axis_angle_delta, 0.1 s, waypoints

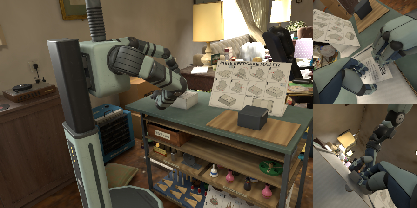R 560 103 813, 72 19 -66, 64 17 75, 0, tips 13 35 104, 17 44 105, 4 44 105, -10 41 102. L 610 131 808, -20 16 -97, -55 80 25, 39, tips 13 -13 104, 18 -64 105, 4 -65 104, -10 -67 102. Base. Camera -369 -1006 1283, 53 77 -35, 80 -59 -9

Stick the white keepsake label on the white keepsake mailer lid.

right position: 0.0 0.0 0.0; rotation: 0.28 0.96 0.07 0.6; thumb: 0.1 1.2 -0.5; index: 0.0 -0.9 -0.4; middle: 0.0 -0.4 -0.2; ring: 0.1 -0.3 -0.1
left position: -0.1 0.0 -1.2; rotation: 0.75 0.66 0.10 0.3; gripper: 4.0; thumb: 0.0 0.0 0.0; index: 0.0 -0.1 0.0; middle: 0.0 -0.2 0.1; ring: 0.0 0.0 0.0
base: 0.0 0.1 0.0
